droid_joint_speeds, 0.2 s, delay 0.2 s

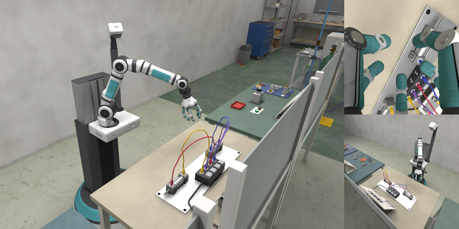R joints -33 14 95 -3 50 60, 575 324 210, 33 16 -93, 86 -45 22, 58, tips 0 -37 147, 35 -11 147, 22 30 147, -22 30 147, -35 -11 147. Torso joints 558. Base. Camera 1399 -951 1009, -55 69 -46, 77 64 3

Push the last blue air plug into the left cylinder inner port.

[0.00, -0.02, 0.01, 0.03, 0.00, -0.02, 0.64, 0.000, 0.000, 0.000, 0.000, 0.000, 0.000, 0.000, 0.000, 0.000, 0.000, 0.000, 0.000, 0.000, 0.000, 0.000, 0.000, 0.000, 0.000, 0.00]
